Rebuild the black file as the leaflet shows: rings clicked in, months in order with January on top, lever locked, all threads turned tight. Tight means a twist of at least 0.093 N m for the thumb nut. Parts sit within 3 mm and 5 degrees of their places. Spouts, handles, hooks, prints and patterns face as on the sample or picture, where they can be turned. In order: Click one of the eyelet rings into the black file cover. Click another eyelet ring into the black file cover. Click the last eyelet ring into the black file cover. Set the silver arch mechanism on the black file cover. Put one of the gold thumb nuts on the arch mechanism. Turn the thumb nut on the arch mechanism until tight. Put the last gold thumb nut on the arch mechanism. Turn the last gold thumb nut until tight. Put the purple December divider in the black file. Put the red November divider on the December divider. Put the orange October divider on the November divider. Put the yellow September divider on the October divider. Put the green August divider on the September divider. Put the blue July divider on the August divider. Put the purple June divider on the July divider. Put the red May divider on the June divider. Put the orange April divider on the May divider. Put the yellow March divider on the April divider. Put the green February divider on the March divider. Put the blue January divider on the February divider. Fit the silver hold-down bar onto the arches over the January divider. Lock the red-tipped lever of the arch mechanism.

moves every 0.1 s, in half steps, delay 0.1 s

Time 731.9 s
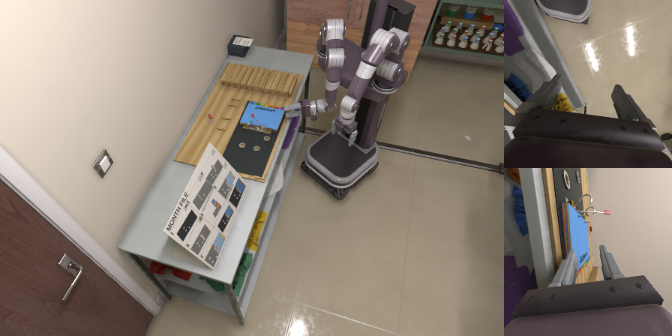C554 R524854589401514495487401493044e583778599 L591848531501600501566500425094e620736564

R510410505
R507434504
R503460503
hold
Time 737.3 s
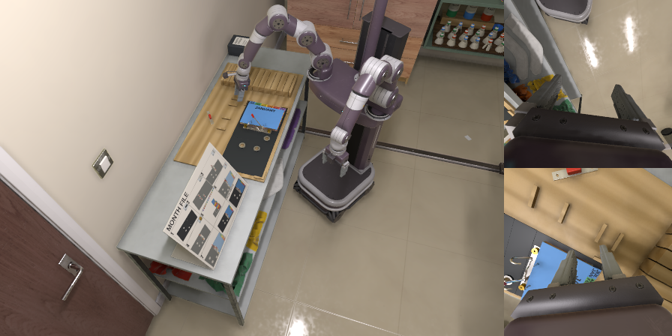C554 R460850609477597492466500594044e515737617 L574848484501600501566500425094e603736518

B523512500
B512506500
hold
hold
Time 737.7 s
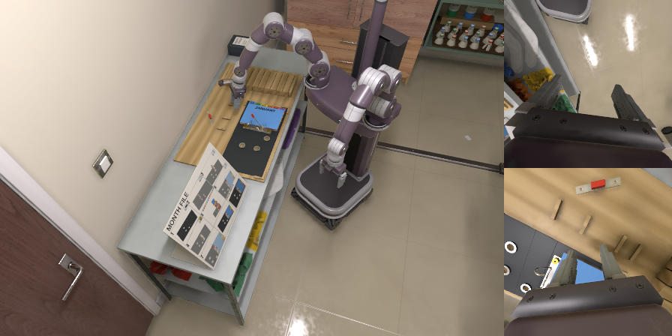C554 R456849597477597492466499594044e511737606 L570848473501600501566500425094e599735506

hold
hold
hold
hold
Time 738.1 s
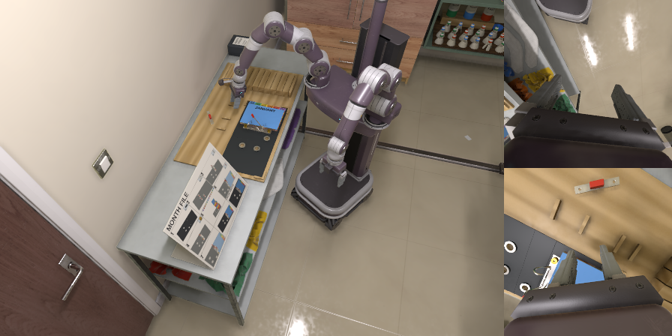C554 R457849598477597492466500594044e511737606 L570847474501600500566500425094e599736506

hold
hold
R496484501
R481474499
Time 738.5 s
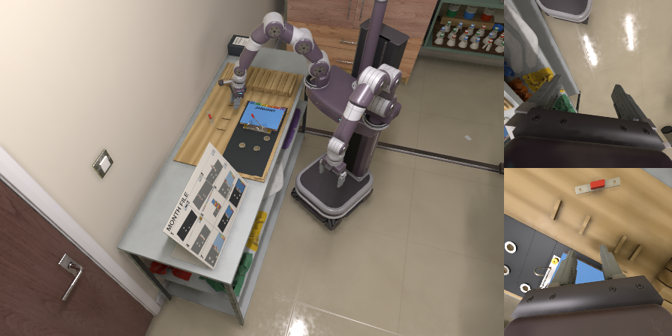C554 R456849598477597492466500594044e511737606 L570847473501600500566500425094e599736506

R450490500
R417518501
R398534500
R394538501
